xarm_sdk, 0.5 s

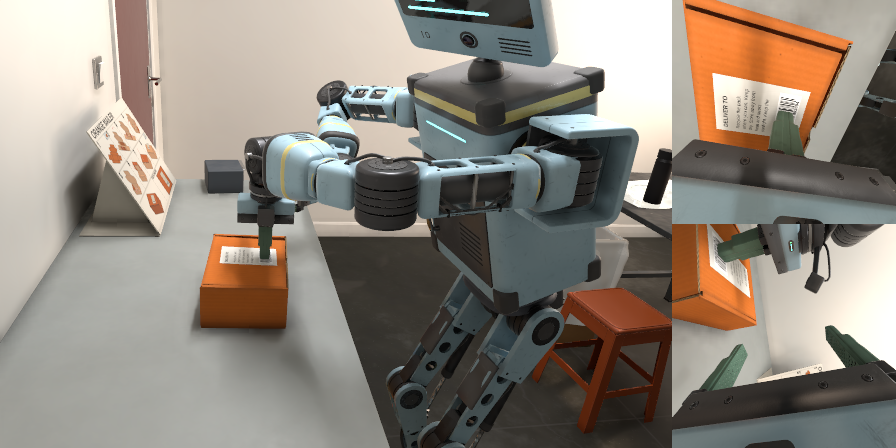R 459 -182 174, 92 40 -7, 7 3 100, 110. L 502 -15 98, 0 0 -100, -98 18 0, 0. Base. Camera 689 964 594, -30 -87 -39, -95 29 8
right.set_servo_cartesian([458.8, -181.7, 174.0, 94.3, 0.3, 113.4])
right.set_gripper_position(850)
left.set_servo_cartesian([502.4, -14.6, 98.4, 179.9, 0.3, -100.6])
left.set_gripper_position(0)
base.move(0.0, 0.0, 0.0)

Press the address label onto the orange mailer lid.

right.set_servo_cartesian([459.0, -181.7, 173.6, 94.3, 0.3, 113.3])
left.set_servo_cartesian([504.8, -7.6, 123.0, 179.9, 0.2, -100.6])
left.set_gripper_position(216)
base.move(0.0, -0.1, 0.0)
